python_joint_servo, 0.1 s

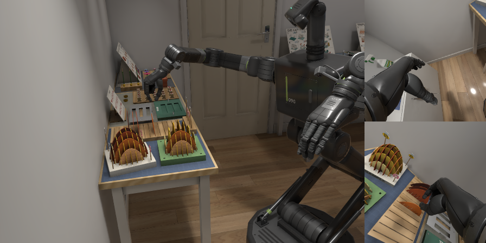R joints 109 78 -86 102 69 -72 38, 531 -454 185, 5 -5 -100, 97 -22 6, 3, tips 15 34 124, 16 60 125, 7 43 74, -10 40 66, -22 39 60. L joints 107 81 -65 134 85 -91 53, 384 300 231, 0 0 -100, -100 0 0, 96, tips 15 12 123, 21 -106 124, 4 -106 125, -13 -107 122, -28 -104 102. Torso joints 192. Base. Camera 1027 755 629, -43 -81 -40, -87 49 -5
right.servo_j([1.896, 1.358, -1.496, 1.774, 1.202, -1.255, 0.661])
right.gripper.move(0.003)
right.move_thumb(0.015, 0.034, 0.124)
right.move_index(0.016, 0.060, 0.125)
right.move_middle(0.007, 0.043, 0.074)
right.move_ring(-0.010, 0.040, 0.066)
right.move_little(-0.022, 0.039, 0.060)
left.servo_j([1.869, 1.410, -1.132, 2.345, 1.480, -1.588, 0.918])
left.gripper.move(0.096)
left.move_thumb(0.015, 0.012, 0.123)
left.move_index(0.021, -0.106, 0.124)
left.move_middle(0.004, -0.106, 0.125)
left.move_ring(-0.013, -0.107, 0.122)
left.move_little(-0.028, -0.104, 0.102)
torso.move(0.192)
base.move(0.000, 0.000, 0.000)

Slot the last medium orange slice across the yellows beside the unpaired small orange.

right.servo_j([1.845, 1.394, -1.513, 1.784, 1.102, -1.221, 0.816])
right.gripper.move(0.004)
right.move_middle(0.006, 0.044, 0.073)
right.move_little(-0.021, 0.039, 0.060)
